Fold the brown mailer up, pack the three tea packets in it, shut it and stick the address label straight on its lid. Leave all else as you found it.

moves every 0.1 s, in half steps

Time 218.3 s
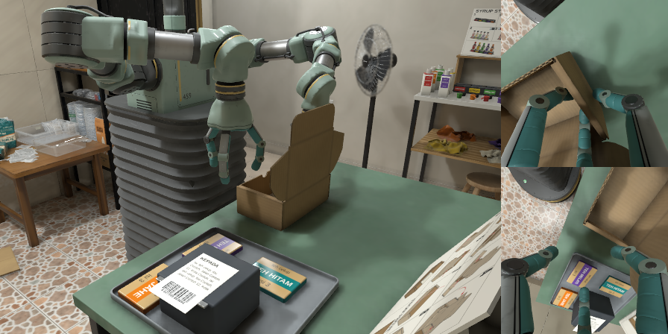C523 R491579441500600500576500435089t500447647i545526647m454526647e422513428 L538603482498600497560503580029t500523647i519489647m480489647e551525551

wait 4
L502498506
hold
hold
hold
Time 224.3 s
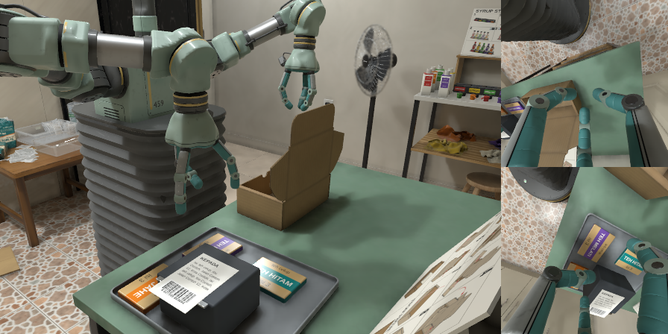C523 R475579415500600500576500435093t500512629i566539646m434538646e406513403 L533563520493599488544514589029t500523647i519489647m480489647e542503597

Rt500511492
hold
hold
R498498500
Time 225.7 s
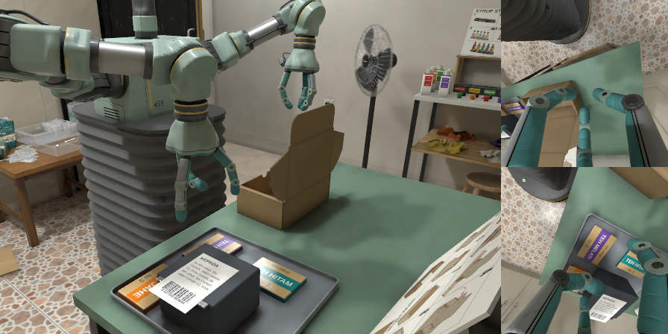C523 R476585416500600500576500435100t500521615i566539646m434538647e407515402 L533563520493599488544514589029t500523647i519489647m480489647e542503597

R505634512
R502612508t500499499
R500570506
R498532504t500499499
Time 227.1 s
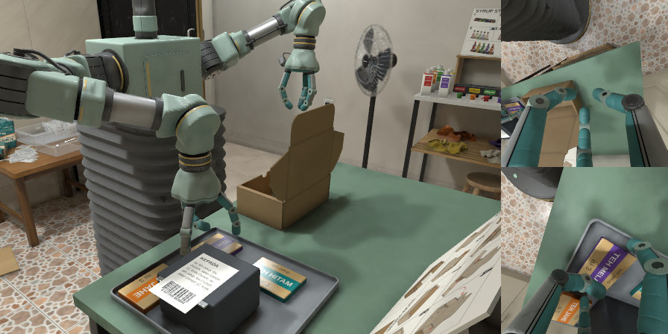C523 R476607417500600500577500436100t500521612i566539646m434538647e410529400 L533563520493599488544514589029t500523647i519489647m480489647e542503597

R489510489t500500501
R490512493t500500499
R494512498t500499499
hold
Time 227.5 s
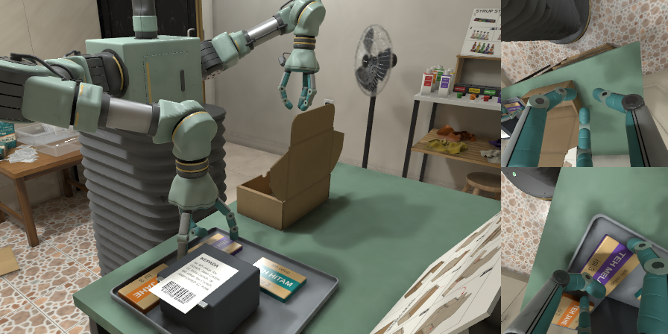C523 R474609416500600500577500436100t500521612i566539646m434538647e409530399 L533563520493599488544514589029t500523647i519489647m480489647e542503597

Rt500500499i500499501
Rt500500498
hold
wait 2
Rt500501501i495497501m506496502
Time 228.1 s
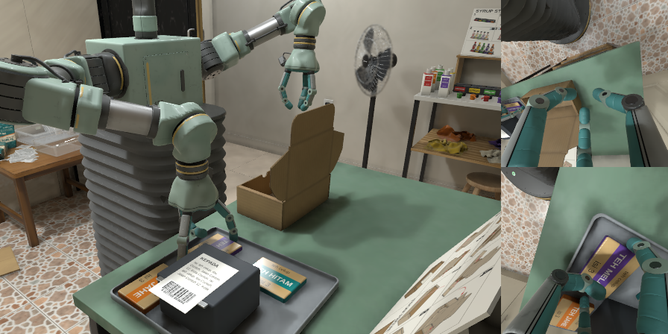C523 R474610416500600500577500436099t500521610i567538647m434538647e409531399 L533563520493599488544514589029t500523647i519489647m480489647e542503597

Ri492496502m509495502
Rt500501501i492496502m509495502
Rt500500501i493496501m507496501
Rt500500502i495497501m506497501
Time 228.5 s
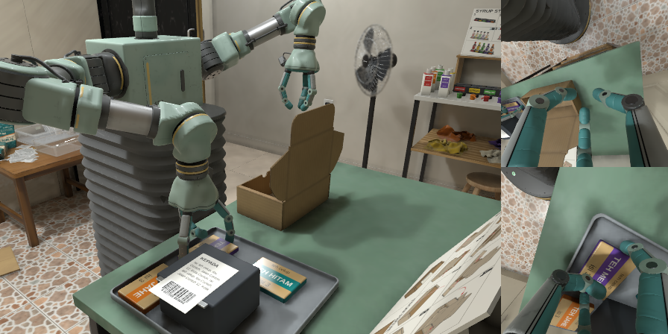C523 R474610416500600500577500436086t500521611i558533649m443533649e409531399 L533563520493599488544514589029t500523647i519489647m480489647e542503597

Rt500500501i495497500m505497500
Rt500499499i493497501m506497501
Rt500499500
Rt500499499m506499501
Rt500500499i494499501
Rt500500498
hold
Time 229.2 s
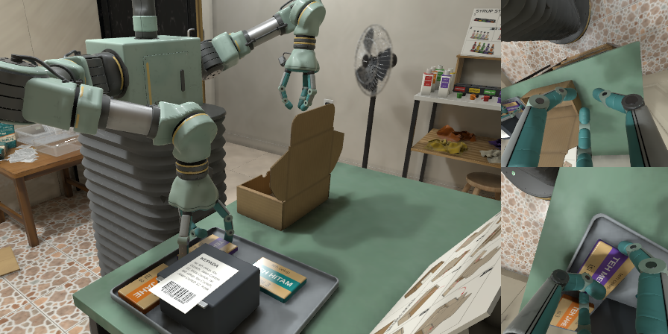C523 R474610416500600500577500436083t500521610i557532649m444531649e409531399 L533563520493599488544514589029t500523647i519489647m480489647e542503597

hold
hold
R498472500
R500440502
R507396508
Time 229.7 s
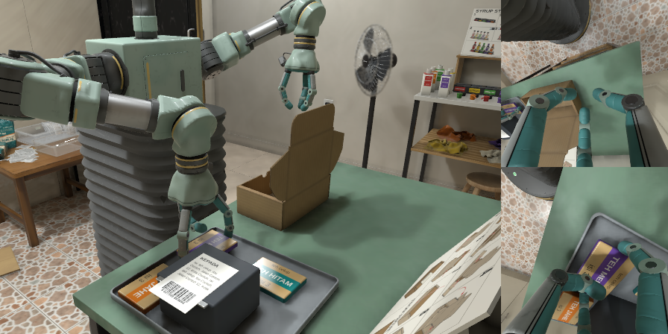C523 R474605415500600500577500436083t500520609i557532649m444531649e408529399 L533563519493599488544514589029t500523647i519489647m480489647e542503597

R514368525
R528372558
R542396593
R556432624500498500500
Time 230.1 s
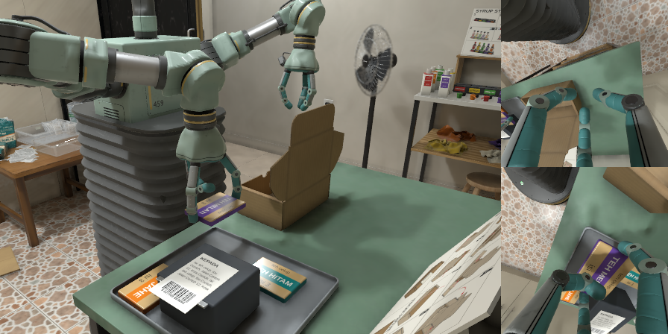C523 R479587424500600500577500436083t500520610i557532649m444531649e412517402 L533563520494599488544514589029t500523647i519489647m480489647e542503597

R567456642
R575476651
R581488653
R587500654
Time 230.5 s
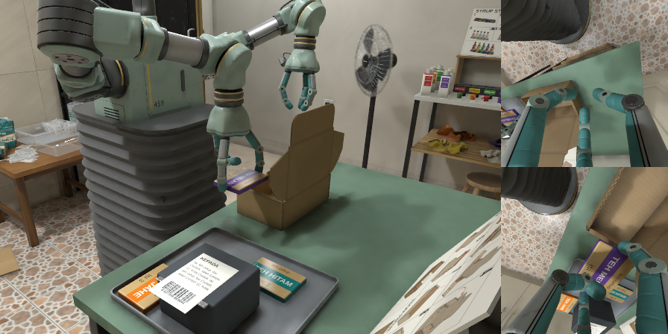C523 R492583447500600500577500437083t500520609i557532649m444531649e430509410 L533563520493599488544514589029t500523647i519489647m480489647e542503597

R593510646
R613516621500498500500
R627526590
R613554559
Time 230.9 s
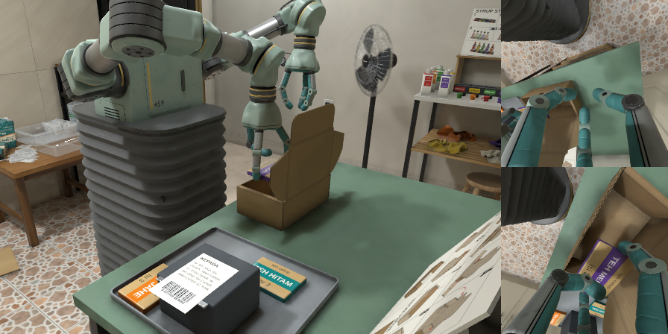C523 R510586465499600499578500437083t500520609i557532649m444531649e452508424 L533563520493599488544514589029t500523647i519489647m480489647e542503597

R584586537e583584543
R547610519
R522616507
R504596502
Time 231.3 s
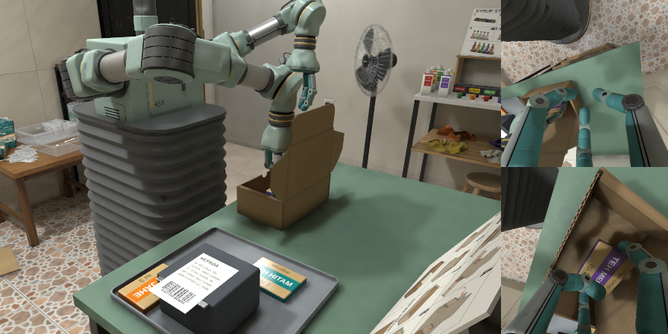C523 R518603469499600500578500437083t500520610i557532649m444531649e464520430 L533563520493599488544514589029t500523647i519489647m480489647e542502597

R498568500
R496538500
hold
hold
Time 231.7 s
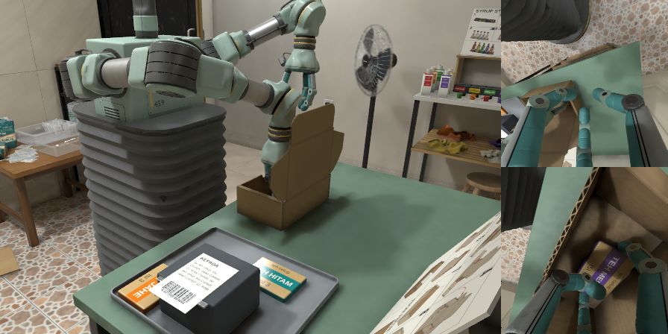C523 R518610469500600500578500437083t500520609i557532649m444531649e465526430 L533563520493599488544514589029t500523647i519489647m480489647e542502597

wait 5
R498496498
hold
hold
hold
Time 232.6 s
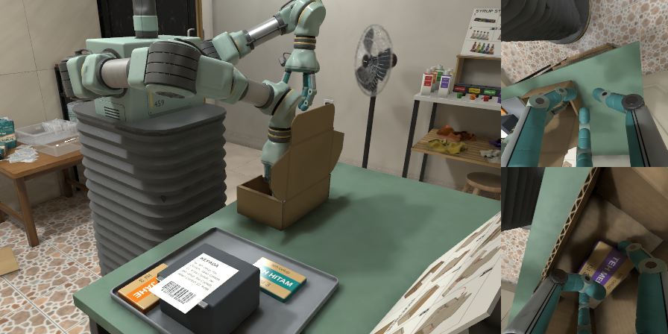C523 R518610469500600500578500437083t500520609i557532649m444531649e465526429 L533563520493599488544514589029t500523647i519489647m480489647e542502597

Rt500501503i503502500m497502500
Rt500501502
R496498500t500500499
Rt500499499i504502500m496502500
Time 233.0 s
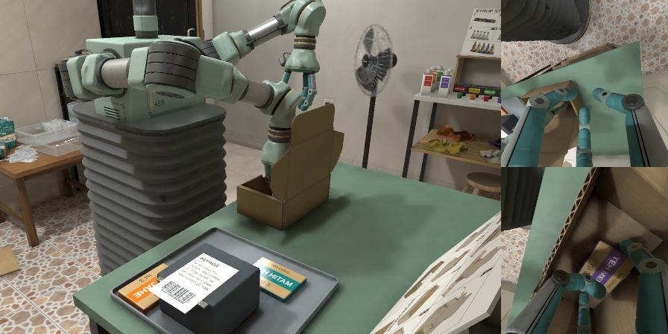C523 R518610469500600499578500437087t500521611i559533649m442533649e465526429 L533563520493599488544514589029t500523647i519489647m480489647e542502597

Rt500499499i506504499m494504499
Rt500500499i506504498m493505498
Ri504503498
hold
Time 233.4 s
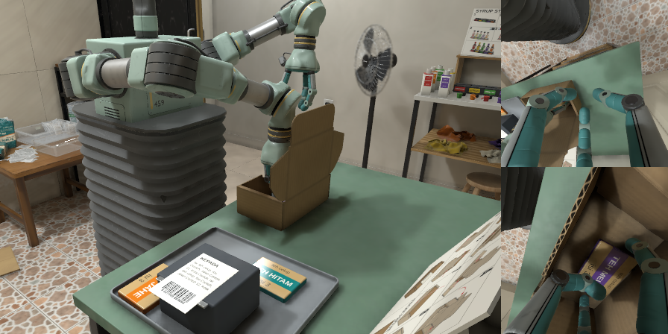C523 R518610469500600499578500437097t500521609i565537648m435537648e465526429 L533563520493599488544514589029t500523647i519489647m480489647e542502597

hold
R498446500t500500501
R494396498
R476362493t500500501
R449366483t500500502
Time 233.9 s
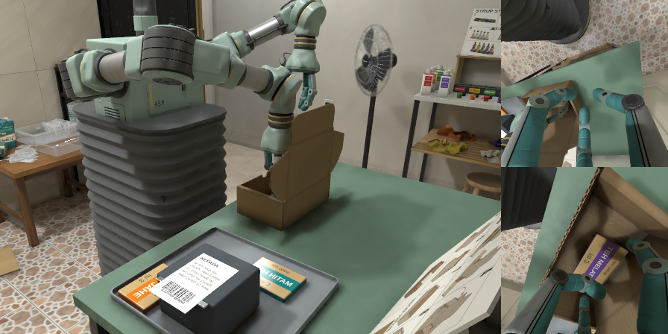C523 R518601468500600499578500437099t500521610i566538647m434538647e462518429 L534563520493599488544514589029t500523647i519489647m480489647e542502597

R412398468
R385432449
R375460420
R380476394502498502500t500500499
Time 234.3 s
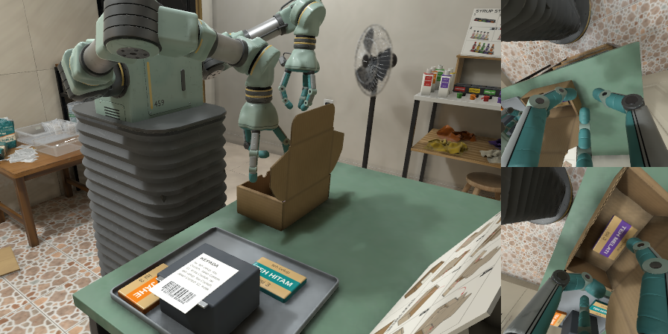C523 R503585462501600499578499437099t500521612i566538647m434538647e448507421 L533563520493599488544514589029t500523647i519489647m480489647e542502597

R389484377
R396490367t500500499e359526421
R398492363500498502500t500500499
R400496362t500500499
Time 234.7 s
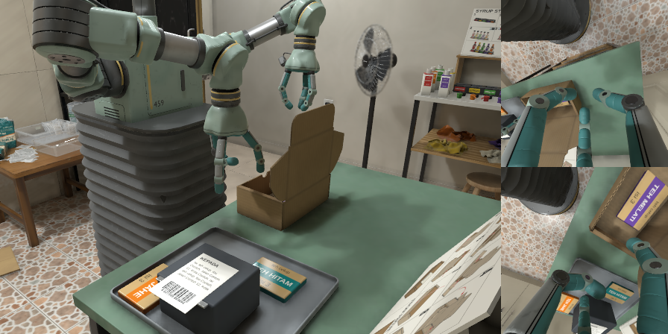C523 R486583442500600500578500438099t500521611i566538647m434538647e426509408 L533563520493599488544514589029t500523647i519489647m480489647e542503597

R402498360t500500499
R404502360500498500500
R407506358
R409508356498498500500t500500501
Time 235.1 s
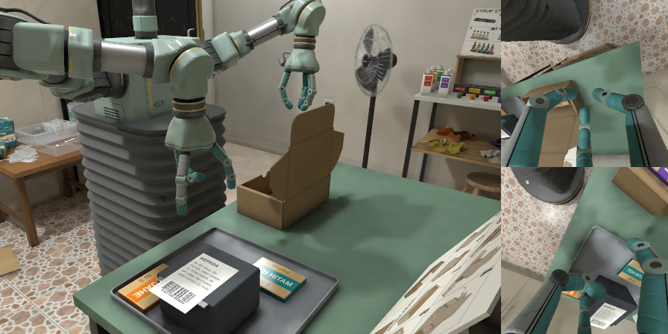C523 R472583420500600501579500439099t500521610i566538647m434538647e404515402 L533563520493599488544514589029t500523647i519489647m480489647e542503597

R409512356
R412518360498498502500t500500502
R423538379
R438560404t500500502
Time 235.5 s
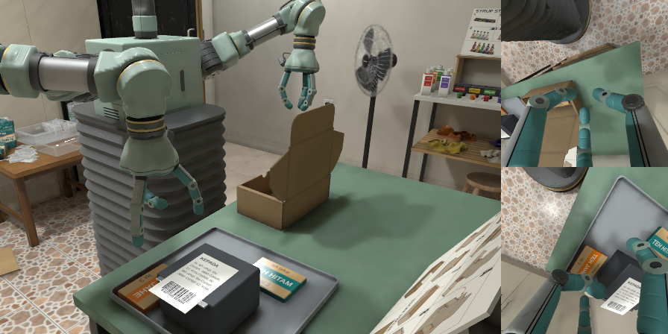C523 R460586400500600500580500440099t500521611i566538647m434538647e388523400 L533563519493599488544514589029t500523647i519489647m480489647e542503597

R460586439t500501500
R478596469t500500499
R491576489t500499499
hold
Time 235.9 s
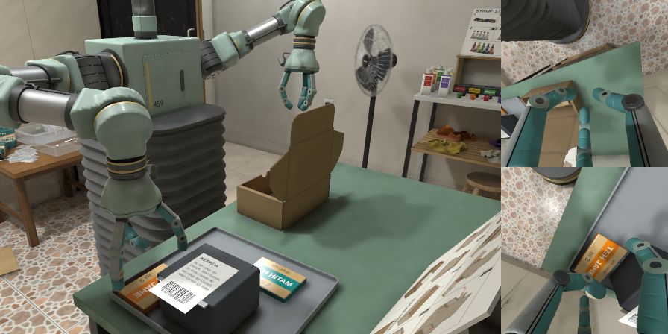C523 R453600390499600500580501440099t500521611i566538647m434538647e384530400 L533563519493599488544514589029t500523647i519489647m480489647e542503597

Rt500500499
Rt500500498
hold
R500498502
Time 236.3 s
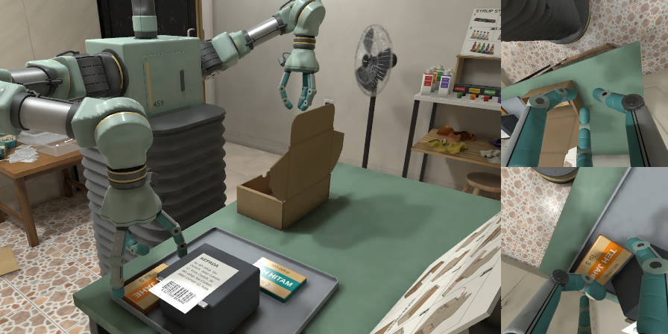C523 R453603390500600500580500440099t500521609i566538647m434538647e384532399 L533563519493599488544514589029t500523647i519489647m480489647e542503597

R500500502
R503510508t500500501
R505520512
R505526514t500501502
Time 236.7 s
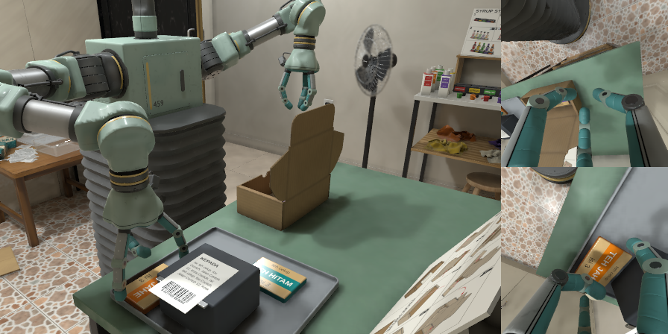C523 R454605391500600500580500440099t500521610i566538647m434538647e385532399 L533563519493599488544514589029t500523647i519489647m480489647e542503597

R503526512
R505518512t500501502
R509510515t500500501
R511504519t500499499
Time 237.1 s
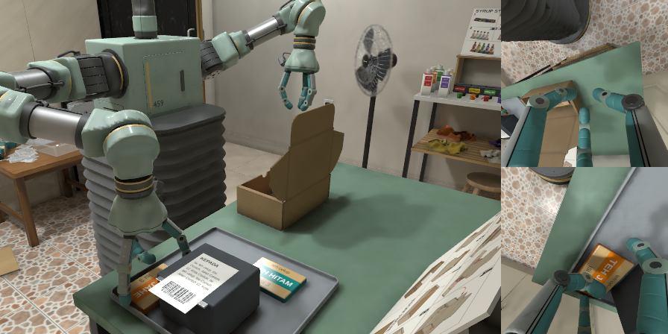C523 R455608392500600500580500440100t500521612i566538647m434538647e386533399 L533563519493599488544514589029t500523647i519489647m480489647e542503597

R513500521t500499500
R513498521t500499499
R513500521t500500498m500500499
R509504517
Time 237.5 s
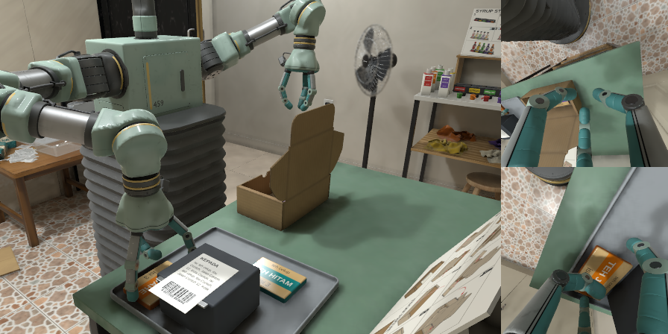C523 R457608395500600500580500440099t500521610i566538647m434538646e388533399 L533563519493599488544514589029t500523647i519489647m480489647e542503597

R505510510m500501499
hold
R500506504m502500501
Rt500500501m505499503
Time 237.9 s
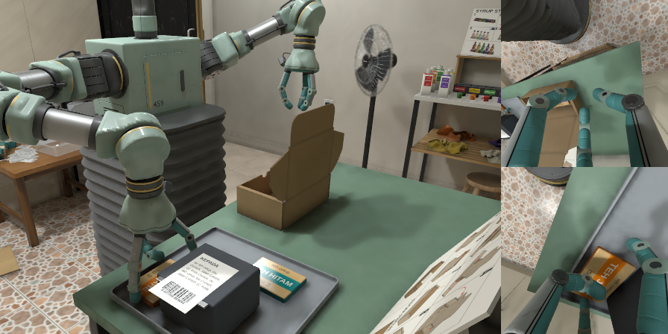C523 R457610396500600500580500440100t500521610i566538647m433539646e389534399 L533563519493599488544514589029t500523647i519489647m480489647e542503597

Rm502499502
Rt500500502m501499501
Rm500499500
Rt500500502
Rt500501500
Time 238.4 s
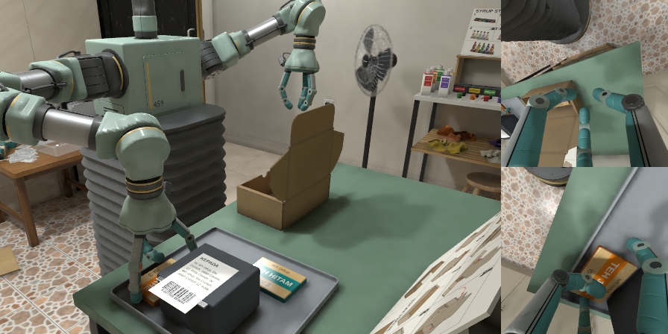C523 R457610396500600500580500440099t500521612i566538647m434538647e389534399 L533563519493599488544514589029t500523647i519489647m480489647e542503597

Rt500500499
Rt500499499
hold
R500496504t500500499
Rt500500498
hold
R500498502
hold
Rt500500501
Ri494497501m506497501
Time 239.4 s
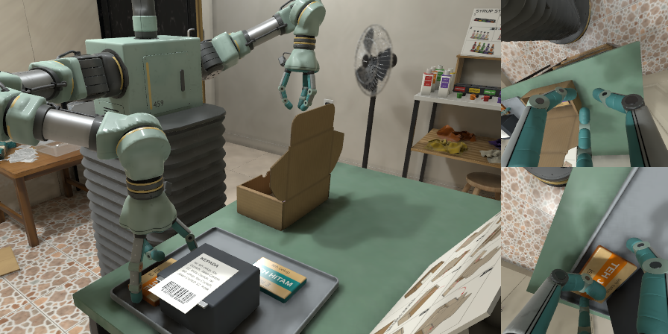C523 R458610396500600500580500440099t500521610i566538647m434538647e389534399 L533563519493599488544514589029t500523647i519489647m480489647e542503597

Rt500501501i491495502m508495502
Rt500501502i492495502m508496502
Ri493496501m507496501
Ri493497501
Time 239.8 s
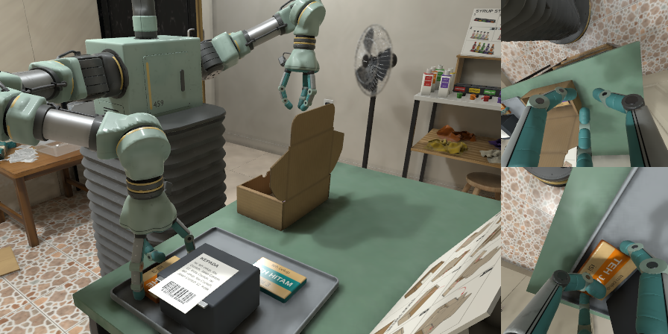C523 R458610396500600500580500440086t500521612i558533649m443533649e389534399 L533563519493599488544514589029t500523647i519489647m480489647e542503597

Rt500499499i491496501m506497500
Ri491496502m507496501
Ri491496501m508497501
Rt500500498
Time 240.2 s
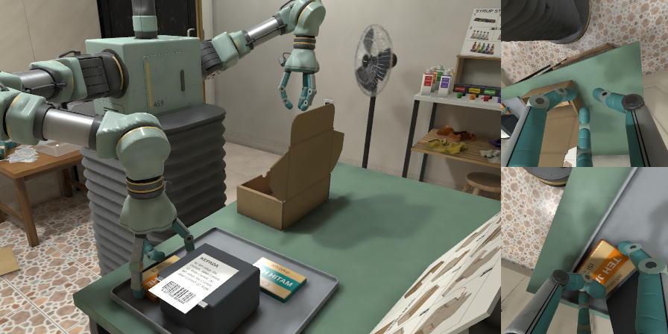C523 R458610396500600500580500440083t500521611i556532649m444531649e389534399 L533563519493599488544514589029t500523647i519489647m480489647e542503597

Rm507499501
R498498502
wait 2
R498472502
R496444498
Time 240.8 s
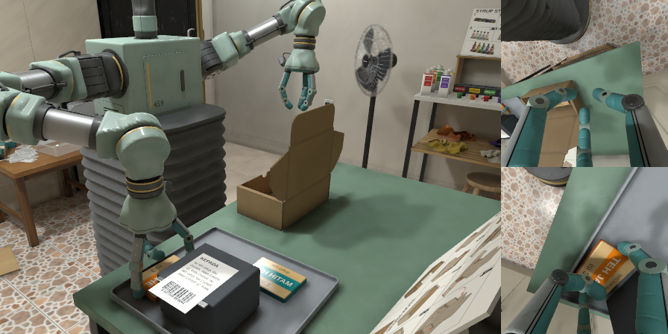C523 R458610396500600500580500440083t500521609i556531649m444531649e389534399 L533563519493599488544514589029t500523647i519489647m480489647e542503597

R485406483
R476384470
R488384493
R512398531
